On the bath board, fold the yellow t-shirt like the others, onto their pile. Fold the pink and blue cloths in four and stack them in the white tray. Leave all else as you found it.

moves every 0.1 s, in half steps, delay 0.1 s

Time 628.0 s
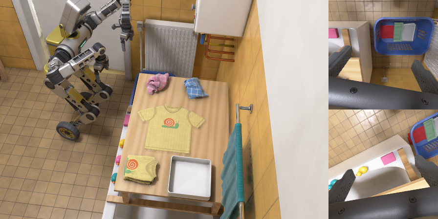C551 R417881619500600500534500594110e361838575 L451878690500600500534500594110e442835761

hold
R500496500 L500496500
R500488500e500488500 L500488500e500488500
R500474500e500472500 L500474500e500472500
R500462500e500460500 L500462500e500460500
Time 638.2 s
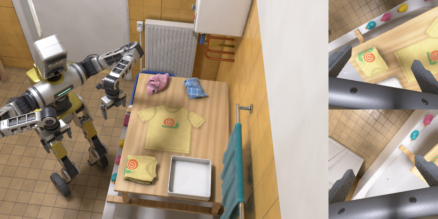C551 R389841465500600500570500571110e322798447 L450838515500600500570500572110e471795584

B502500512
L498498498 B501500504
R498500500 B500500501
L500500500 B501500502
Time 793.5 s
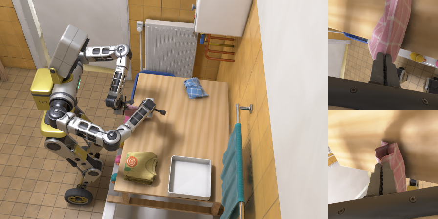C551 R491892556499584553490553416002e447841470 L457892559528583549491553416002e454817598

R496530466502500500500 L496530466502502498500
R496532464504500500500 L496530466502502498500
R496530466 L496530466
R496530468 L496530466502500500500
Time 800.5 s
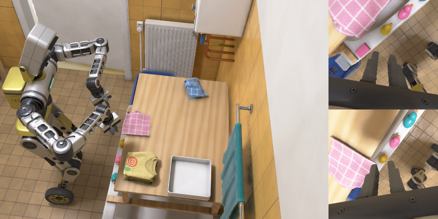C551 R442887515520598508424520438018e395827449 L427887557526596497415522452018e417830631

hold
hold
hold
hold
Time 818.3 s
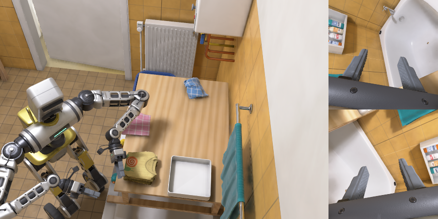C551 R440873419593535489531409471056e338855377 L464873444530538412469591529056e475856562

B500500582
B500500583
B500500584
R500500502 B500500585
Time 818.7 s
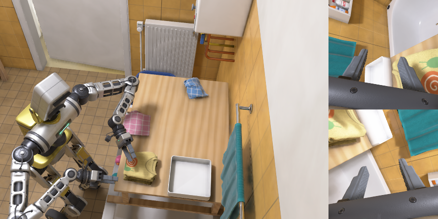C551 R460873444592535515538409481056e370855375 L476873475552538424463591519056e457856588

B500500585
B500500584
B500500582
B500500580
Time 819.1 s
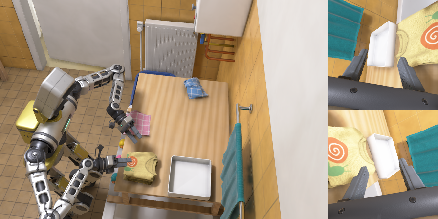C551 R471873467587535535541409489056e402855381 L479873500568538437459591510056e433856609

B500500577
B500500573
B500500568
R500500498 B500500564
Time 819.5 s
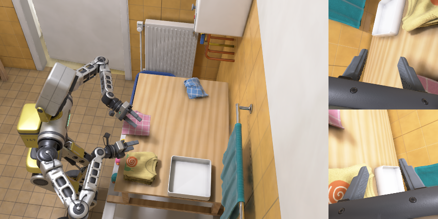C551 R476873492577535554542409499056e427855393 L477873527580538454458591501056e408856622

B500500558
B500500552
B500500546
L500500498 B500500540
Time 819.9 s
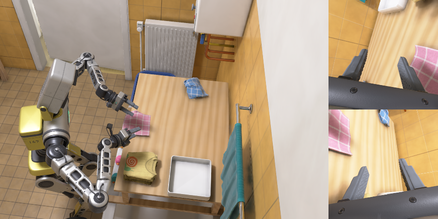C551 R476873513565535567542409507056e444855404 L470873547587538470458591493056e388856628

B500500532
R500500498 B500500525
L502500498 B500500517
R500498498 B500500510
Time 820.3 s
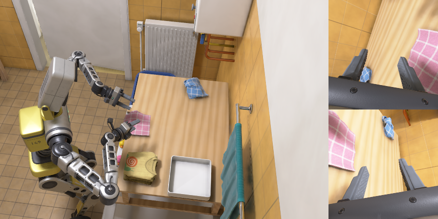C551 R475873522560535572541409510056e451855411 L466873556590538477459591490056e378856629

hold
hold
hold
R504500502498504506492 L500500504502500504492
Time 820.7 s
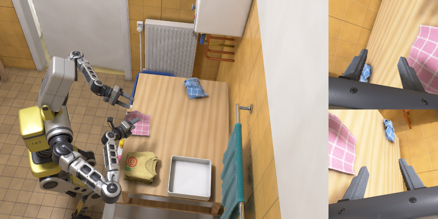C551 R475873523559535572541409510056e452855411 L466873556590538477459591490056e378856629

R506502506497506512500 L501500510504500508500
R509504513495510520492 L503500518505500512492
R513508517494514526500 L505502524507500516500
R513508521492514528496 L504504528509500519495
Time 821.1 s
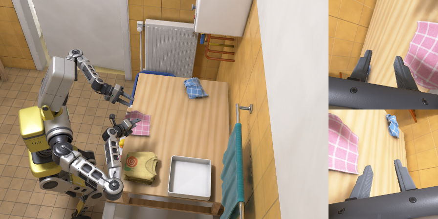C551 R477874526559547566556418509036e456853417 L467873560585548479450586494036e378852630

R513512521492514528500 L504504530509500519500
R513514523492516528500 L506504530509500519500
R513516525494516528500 L508506533509500519500
R510516527494514528500 L508506533509500519500
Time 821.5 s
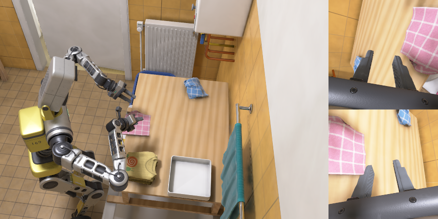C551 R479876530555560558571430506036e461852427 L468874566579559482440580499036e378847630

R510520529492514528500 L508506535509500519500
R510522531492514528500 L510508537509500519500
R510522533492514528500 L510508539509500517500
R510524533494514528500e511492551 L510508537507500516500
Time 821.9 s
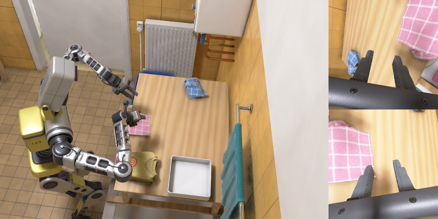C551 R482881536546574549584446501036e464851439 L470875574570570487430571504036e379844630

R510524533494516528500e509492551 L510510539507500518500
R510524535492516528500e507500556 L512510539509500519500
R508526537492514528500 L512510541509498519500
R506528536494510526500 L511514545509498521500
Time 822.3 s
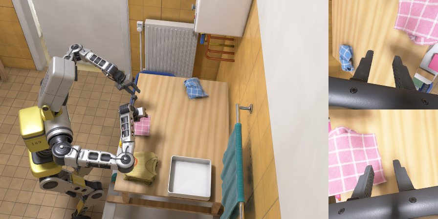C551 R484886544535585541593465494036e466851450 L473878582560579491421561508036e381842629

R506528540495506524500 L513514547507500524500
R507532551495500522500 L517518551504500528500
R509536559497496520500 L519526557504500530500
R510540563497496520500 L520530561504500532500e539488480
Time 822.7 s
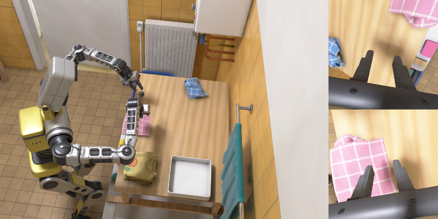C551 R486894556518591537598483494036e465853463 L477883595540591495409541511036e388841626

R510542561497496520500 L522532561504500532500
R507548553497496520500 L521530557504500532500
R506552540497496520500 L515530547504500530500
R505554524497498514500 L508522535503500524500
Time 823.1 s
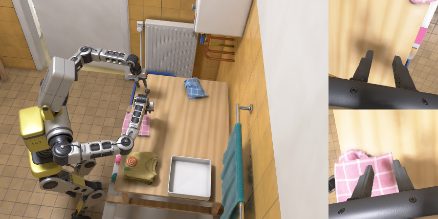C551 R487903566505594535600496497036e461857478 L481888605520598497403521512036e399839620

R503556510498500508500 L505516522503498518500
R502550502500500504500 L501510512503498512500
R500540500 L502506504502500506500
R502522500 L500502504
